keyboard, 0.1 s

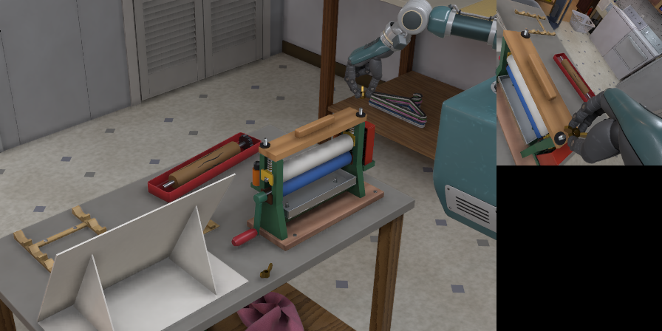R 269 810 1702, 0 100 0, -96 0 29, 8, tips 15 32 124, 24 55 126, 6 56 125, -10 42 56, -22 42 51. Base. Camera 1116, 0 51 86, 100 1 0

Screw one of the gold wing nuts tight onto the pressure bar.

> f1 x8
